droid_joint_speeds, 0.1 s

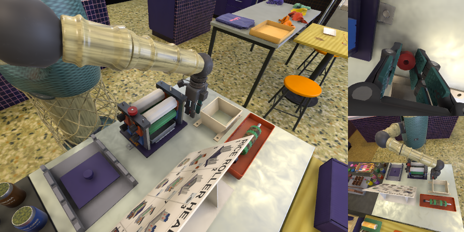R joints 112 11 59 94 -68 -64 84, 726 118 878, 0 0 -100, 21 98 0, 27. Torso joints 582. Base. Camera 914 -418 1432, -32 60 -73, 86 51 5

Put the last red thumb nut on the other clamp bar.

[0.07, 0.08, 0.19, 0.01, 0.04, -0.22, -0.67, 1.00, 0.004, 0.000, 0.000, 0.00]
